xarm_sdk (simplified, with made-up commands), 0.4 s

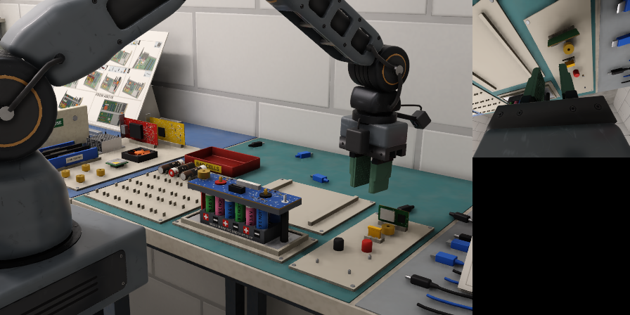R 565 -235 889, -1 1 -100, -28 -96 -1, 28. Base. Camera -319 -603 1213, 78 56 -29, 58 -81 -1
arm.set_servo_cartesian([564.8, -235.4, 889.1, -179.5, 0.9, -16.1])
arm.set_gripper_position(255)
base.move(0.0, 0.0, 0.0)

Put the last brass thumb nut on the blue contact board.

arm.set_servo_cartesian([564.2, -271.7, 841.7, -179.8, 0.3, -1.7])
base.move(0.1, 0.0, 0.0)
